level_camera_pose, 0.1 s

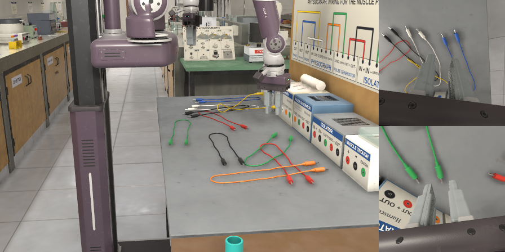R 274 342 1378, 5 99 9, -85 -1 53, 24. L 7 170 1940, 0 98 -19, 35 18 92, 24. Base. Camera 1217, 0 28 96, 100 1 0
R569586595505599509415499553024 L502542735500598481535518592024 B500500500

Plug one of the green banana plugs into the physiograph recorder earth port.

R569591595505599510414499551024
